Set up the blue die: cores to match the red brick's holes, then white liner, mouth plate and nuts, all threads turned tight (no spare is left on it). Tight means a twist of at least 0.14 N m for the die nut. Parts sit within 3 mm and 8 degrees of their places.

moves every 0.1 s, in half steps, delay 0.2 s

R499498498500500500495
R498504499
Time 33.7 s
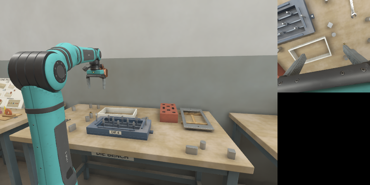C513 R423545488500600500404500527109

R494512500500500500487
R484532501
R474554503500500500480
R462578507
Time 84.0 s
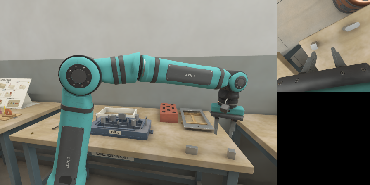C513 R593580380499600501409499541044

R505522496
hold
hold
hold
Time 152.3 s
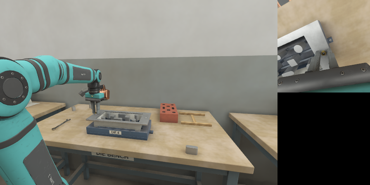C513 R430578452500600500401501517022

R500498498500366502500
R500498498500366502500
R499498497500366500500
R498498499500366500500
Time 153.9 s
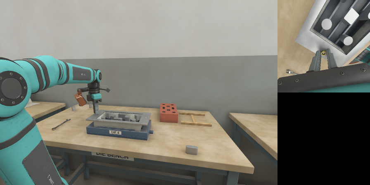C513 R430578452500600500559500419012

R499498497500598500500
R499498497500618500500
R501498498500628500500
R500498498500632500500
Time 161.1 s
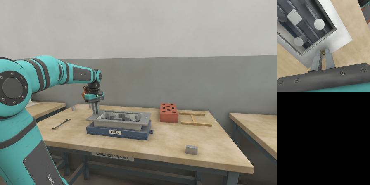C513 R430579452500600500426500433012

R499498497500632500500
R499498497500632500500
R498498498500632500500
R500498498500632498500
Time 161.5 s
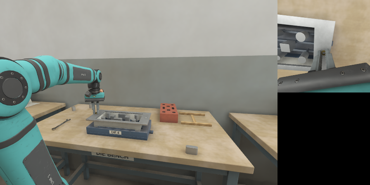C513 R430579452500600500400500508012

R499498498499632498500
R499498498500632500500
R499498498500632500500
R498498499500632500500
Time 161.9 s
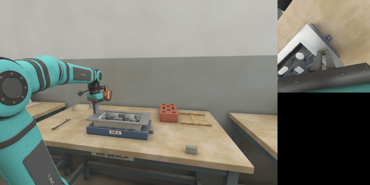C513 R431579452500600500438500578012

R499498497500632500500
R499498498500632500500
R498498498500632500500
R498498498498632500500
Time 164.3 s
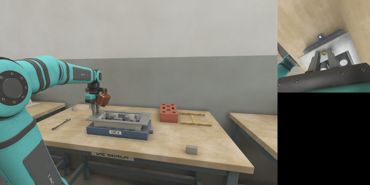C513 R430579452500600500518500598022

R500498498500366500500
R500498498502364500500
R501498498502364501500
R501498498502366501500
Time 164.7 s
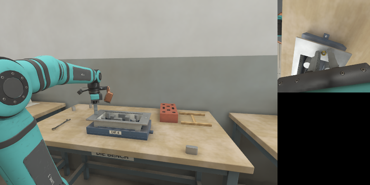C513 R430579452500600500439500579022

R500498497500366500500
R499498498500366500500
R499498498500366500500
R500498498500366500500
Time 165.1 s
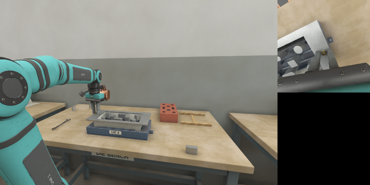C513 R430579452500600500402500519022

R500498498500366500500
R500498498500366502500
R501498498499366502500
R500498500500364500500
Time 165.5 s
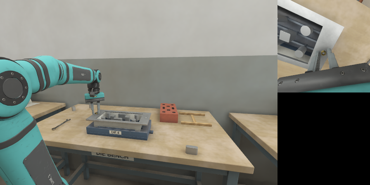C513 R430579452501600500420500440022

R499498499500364500500
R499498498500366500500
R499498498500366500500
R500498498500368500500
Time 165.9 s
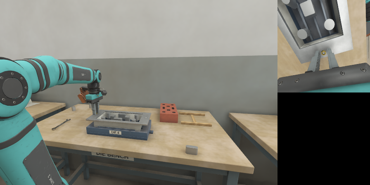C513 R430579452501600500490500400022

R500498498500394500500
R501498498499432502496
R500498500499466502500
R500498500500490500482
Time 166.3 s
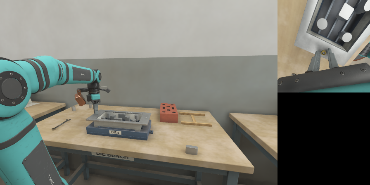C513 R430579452500600500554500416018

R498498499500524500500
R500498497500562500500
R499498497500596500500
R499498497500618500500
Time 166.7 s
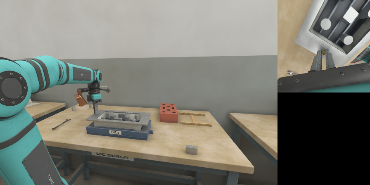C513 R430579452500600500547500412012

R499498497500628500500
R498498498500630500500
R500498498500632500500
R499498498500632500500
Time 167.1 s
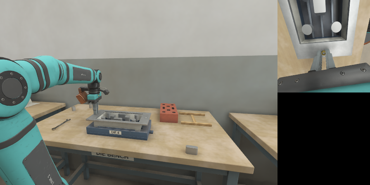C513 R430579452500600500464500407012

R499498498500632500500
R499498498499632498500
R500498497500632500500
R499498497501632498500
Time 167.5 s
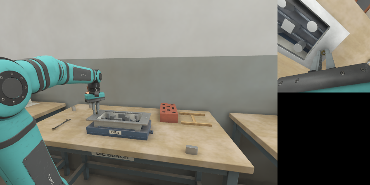C513 R430579452500600500412500453012

R499498498501632498500
R498498498500632498500
R500498498500632500500
R499498498500632500500
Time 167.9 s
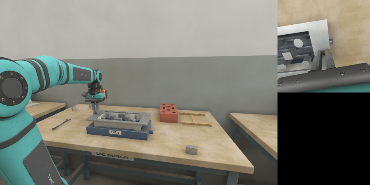C513 R431579452500600500405500532012

R499498498500632500500
R499498499500632500500
R498498499500632500500
R499498497500632500500
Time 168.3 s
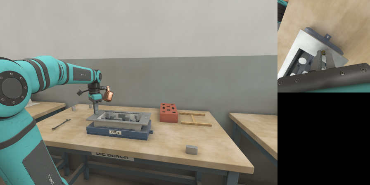C513 R431579452500600500468500595012

R498498498500632500500
R498498498500632500500
R500498498498632500500
R499498498498630501500
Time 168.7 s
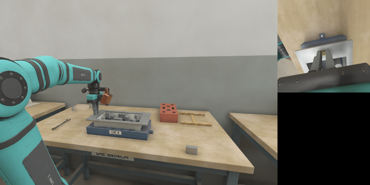C513 R431579452500600500538499593012

R499498498498630501500
R499498499500632500500
R498498499500604500500
R499498497502560501500
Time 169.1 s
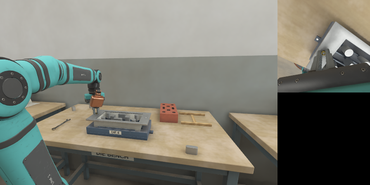C513 R431579452500600500593500536012

hold
hold
hold
R498498498500500500510
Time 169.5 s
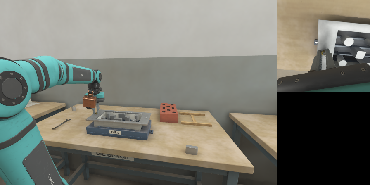C513 R430579452500600500599500511012

hold
hold
hold
R500498498500492500500
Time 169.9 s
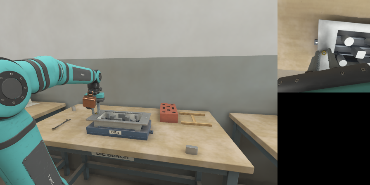C513 R430579452500600500599500511022

R500498498500458500500
R500498498500420500500
R500498498500388500500
R500498500500372500500
R498498499500366500500
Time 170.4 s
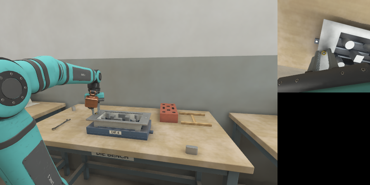C513 R430579452500600500588500548022

R498498499500364500500
R500498497500366500500
R501498497500366500500
R500498498500366500500
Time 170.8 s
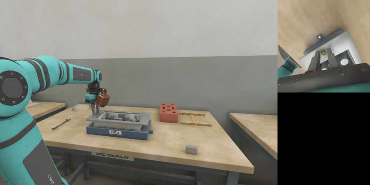C513 R430579452500600500533500594022

R498498498500366500500
R498498498502366500500
R501498498502366501500
R501498498502366501500
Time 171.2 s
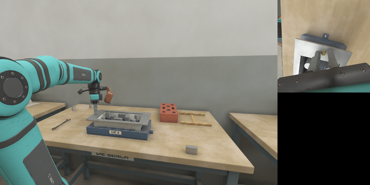C513 R430579452500600499453501588022

R500498497500366500500
R499498498500364500500
R499498498500364500500
R500498498500366500500
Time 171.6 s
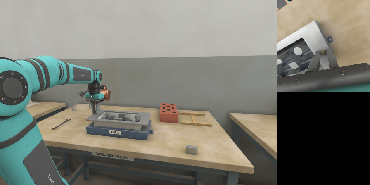C513 R430579452500600499403500525022

R500498498500366500500
R501498498499366502500
R501498498501366503500
R501498498502366501500
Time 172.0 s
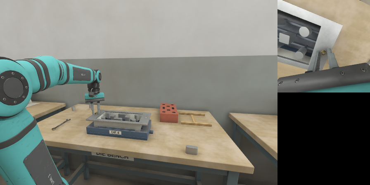C513 R430579452501600500416501445022

R500496497500366500500
R499496498500366500500
R499498498500366500500
R500498498500370500500
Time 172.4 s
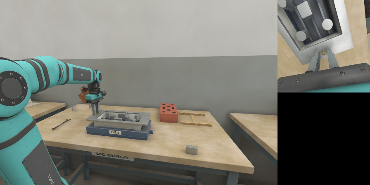C513 R430579452500600500494500400022

R498498498500402500500
R498498499500438500496
R500498500500472500500
hold
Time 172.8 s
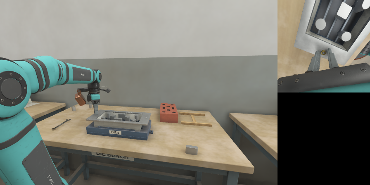C513 R430579452500600500552500415022

hold
R500498497500506500482
R500498497500534500500
R500498497500568500500
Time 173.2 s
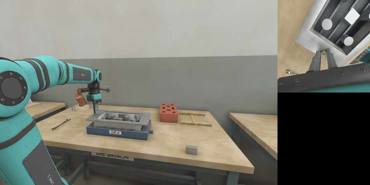C513 R431579452500600500559500419013

R499498497500602500500
R499498497500620500500
R499498498500628500500
R498498498500630500500
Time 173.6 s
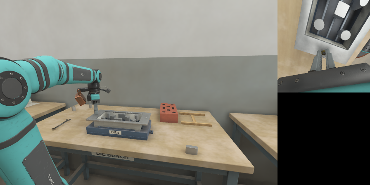C513 R431579452500600500510500400012

R498498498500632500500
R499498498500632500500
R499498498500632500500
R499498498500632500500
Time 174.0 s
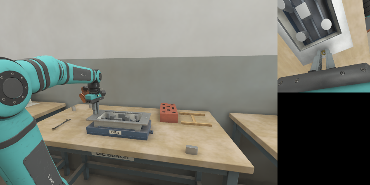C513 R431579452500600500443500418012

R498500499501632498500
R499500497501632498500
R499500498500632498500
R498500498500632500500
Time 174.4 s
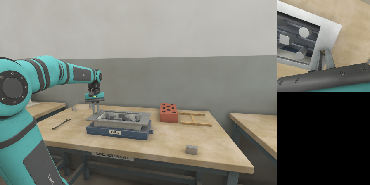C513 R430579452500600500400500496012

R500500498500632500500
R499500498500632500500
R499500498500632500500
R499498499500632500500
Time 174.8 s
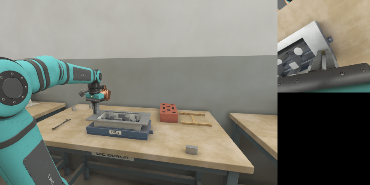C513 R430579452500600500422500562012

R499498497498632499500
R499498497498632499500
R498498498498632500500
R500498498500632500500
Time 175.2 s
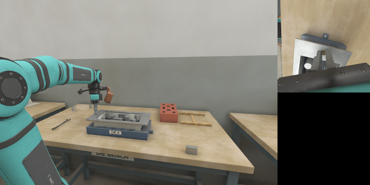C513 R430579452500600500492500600012

R500498498500632500500
R499498498500632500500
R499498498498632501500
R500498497499628501500
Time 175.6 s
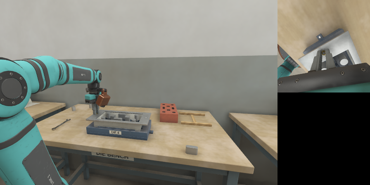C513 R430579452500600501567500574012

R499498497499594502500
R499498497500550500500
R498498498500516500500
hold
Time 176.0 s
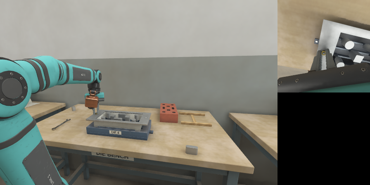C513 R430579452500600500599500514012

hold
R498498498500500500510
hold
hold
